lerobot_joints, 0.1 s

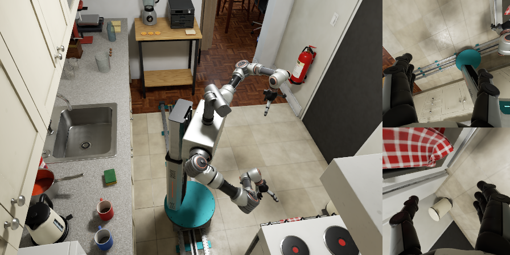R joints 62 4 -121 89 23 -84 -50, 557 2 666, 62 -19 -76, -73 23 -64, 116, tips 0 -68 146, 23 68 147, 0 66 147, -23 66 147. L joints 140 78 -113 113 -71 110 -54, 376 411 1139, 0 0 -100, 0 -100 0, 126, tips 0 76 145, 23 -74 147, 0 -74 147, -23 -74 147. Torso joints 660. Base. Camera 244 -1104 2403, -17 66 -73, 95 31 6
{"right_j1.pos": 62.0, "right_j2.pos": 4.4, "right_j3.pos": -120.6, "right_j4.pos": 89.0, "right_j5.pos": 23.2, "right_j6.pos": -83.7, "right_j7.pos": -50.5, "right_grip.pos": 92, "right_thumb_x.pos": 0.0, "right_thumb_y.pos": -68.2, "right_thumb_z.pos": 145.8, "right_index_x.pos": 23.0, "right_index_y.pos": 68.1, "right_index_z.pos": 146.9, "right_middle_x.pos": 0.0, "right_middle_y.pos": 66.0, "right_middle_z.pos": 147.2, "right_ring_x.pos": -23.0, "right_ring_y.pos": 66.4, "right_ring_z.pos": 147.2, "left_j1.pos": 139.9, "left_j2.pos": 78.0, "left_j3.pos": -113.3, "left_j4.pos": 112.6, "left_j5.pos": -70.5, "left_j6.pos": 109.8, "left_j7.pos": -54.1, "left_grip.pos": 100, "left_thumb_x.pos": 0.0, "left_thumb_y.pos": 75.7, "left_thumb_z.pos": 144.9, "left_index_x.pos": 23.0, "left_index_y.pos": -74.0, "left_index_z.pos": 146.6, "left_middle_x.pos": 0.0, "left_middle_y.pos": -74.0, "left_middle_z.pos": 146.6, "left_ring_x.pos": -23.0, "left_ring_y.pos": -74.0, "left_ring_z.pos": 146.6, "t1.pos": 659.6, "forward.pos": 0.0, "left.pos": 0.0, "turn_left.pos": 0.0}

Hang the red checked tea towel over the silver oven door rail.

{"right_j1.pos": 62.1, "right_j2.pos": 3.8, "right_j3.pos": -120.1, "right_j4.pos": 90.3, "right_j5.pos": 23.8, "right_j6.pos": -85.7, "right_j7.pos": -50.2, "right_grip.pos": 100, "right_thumb_x.pos": 0.0, "right_thumb_y.pos": -74.2, "right_thumb_z.pos": 145.4, "right_index_x.pos": 23.0, "right_index_y.pos": 74.1, "right_index_z.pos": 146.0, "right_middle_x.pos": 0.0, "right_middle_y.pos": 74.4, "right_middle_z.pos": 146.3, "right_ring_x.pos": -23.0, "right_ring_y.pos": 73.7, "right_ring_z.pos": 146.1, "left_j1.pos": 139.9, "left_j2.pos": 77.9, "left_j3.pos": -113.3, "left_j4.pos": 112.6, "left_j5.pos": -70.5, "left_j6.pos": 109.7, "left_j7.pos": -54.0, "left_grip.pos": 100, "left_thumb_x.pos": 0.0, "left_thumb_y.pos": 75.7, "left_thumb_z.pos": 144.9, "left_index_x.pos": 23.0, "left_index_y.pos": -74.0, "left_index_z.pos": 146.6, "left_middle_x.pos": 0.0, "left_middle_y.pos": -74.0, "left_middle_z.pos": 146.6, "left_ring_x.pos": -23.0, "left_ring_y.pos": -74.0, "left_ring_z.pos": 146.6, "t1.pos": 659.6, "forward.pos": 0.0, "left.pos": 0.0, "turn_left.pos": 0.0}
